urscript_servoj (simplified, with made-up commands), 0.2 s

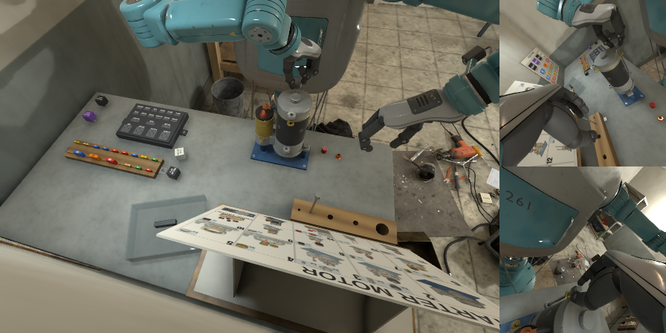R joints 96 13 -77 98 118 -76 -48, 340 57 253, -2 2 -100, -67 74 3, 7, tips 15 31 124, 15 62 126, 7 43 74. L joints 105 60 -87 95 119 -71 -43, 495 249 262, 0 0 -100, -24 97 0, 36, tips 15 -21 124, 24 -72 125, 6 -72 125. Torso joints 290. Base. Camera 847 83 668, -49 -16 -85, -26 97 -4
right: servoj([1.6796, 0.2273, -1.3477, 1.7067, 2.0630, -1.3287, -0.8328])
right: rq_move(236)
right: set_thumb([0.015, 0.031, 0.124])
right: set_index([0.015, 0.062, 0.126])
right: set_middle([0.007, 0.043, 0.074])
left: servoj([1.8402, 1.0502, -1.5210, 1.6544, 2.0765, -1.2410, -0.7580])
left: rq_move(159)
left: set_thumb([0.015, -0.021, 0.124])
left: set_index([0.024, -0.072, 0.125])
left: set_middle([0.006, -0.072, 0.125])
set_torso([0.290])
set_base([0.000, 0.000, 0.0000])

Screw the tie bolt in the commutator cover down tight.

right: servoj([1.6842, 0.2336, -1.3504, 1.7175, 2.0518, -1.3177, -0.8146])
right: rq_move(253)
right: set_thumb([0.015, 0.036, 0.124])
right: set_index([0.016, 0.056, 0.126])
left: rq_move(158)
left: set_thumb([0.016, -0.021, 0.124])
left: set_index([0.023, -0.072, 0.125])
